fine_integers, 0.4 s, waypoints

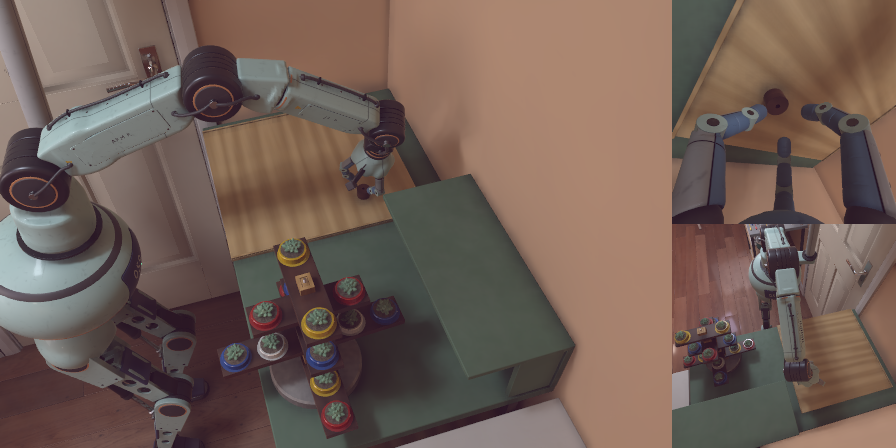R 610 131 75, -13 35 -93, -32 87 37, 45, tips 0 -31 147, 27 15 146, -26 16 147. Base. Camera 473 -900 1130, 4 65 -76, 99 -11 -4
61012,13095,7481,5345,-29759,-5776,4548,0,-3069,14683,2687,1528,14649,-2640,1551,14694,0,0,0

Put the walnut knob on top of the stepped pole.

60780,12955,5502,5332,-29779,-5778,4561,0,-3077,14681,2700,1528,14644,-2643,1562,14689,1,-1,0
